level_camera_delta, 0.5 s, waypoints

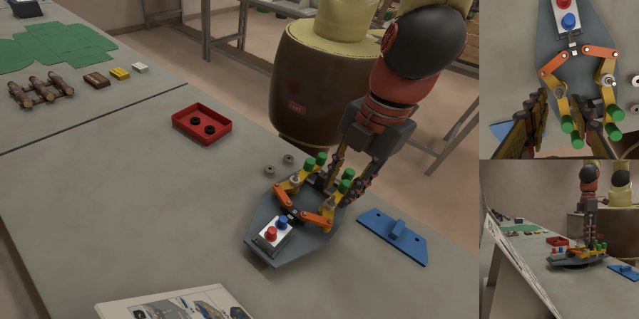R 229 373 317, 0 100 -1, -57 0 82, 36. Base. Camera 504, 6 70 71, 100 -8 0

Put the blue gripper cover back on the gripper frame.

R575509490500490499494 B500500500
